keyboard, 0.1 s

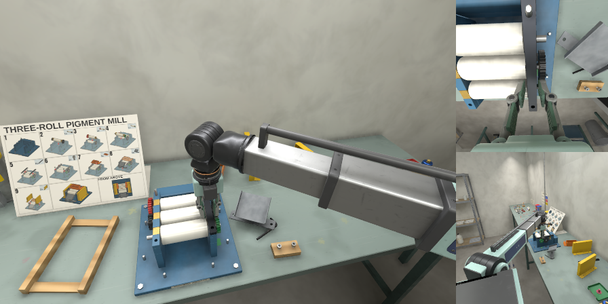R -45 515 442, 0 100 0, 97 0 23, 26. Base. Camera 648, 1 58 81, 100 -1 0

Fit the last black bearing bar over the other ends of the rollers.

> d4 r8 w4
